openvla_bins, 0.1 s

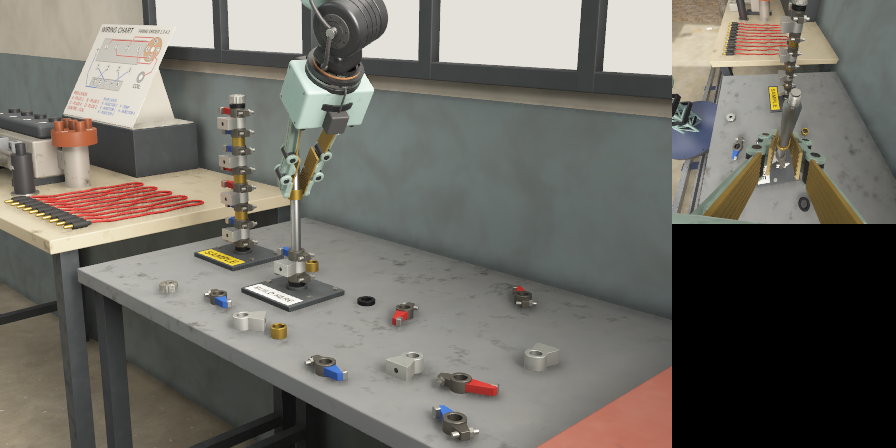R -70 -75 1448, -27 66 70, 89 -12 45, 25. Camera 1227, -1 -97 -26

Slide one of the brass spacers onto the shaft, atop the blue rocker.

128 142 132 128 128 128 22
